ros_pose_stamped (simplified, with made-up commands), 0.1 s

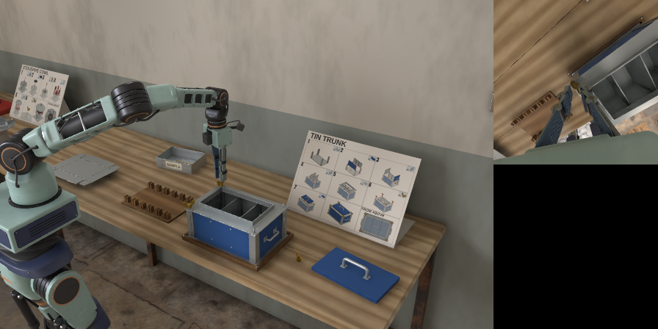R 547 -288 173, 0 -1 -100, -37 -93 1, 20. Base. Camera -611 -1253 972, 72 53 -45, 58 -81 -3
pose: {position: {x: 0.5473, y: -0.2881, z: 0.1729}, orientation: {x: 0.982, y: -0.189, z: 0.003, w: 0.004}}
gripper: {position: 0.0200}
base: {forward: 0.0000, left: 0.0000, turn_left: 0.000}

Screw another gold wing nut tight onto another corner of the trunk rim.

pose: {position: {x: 0.5478, y: -0.2868, z: 0.1629}, orientation: {x: 0.993, y: -0.120, z: 0.003, w: 0.003}}
base: {forward: 0.0001, left: 0.0000, turn_left: 0.000}
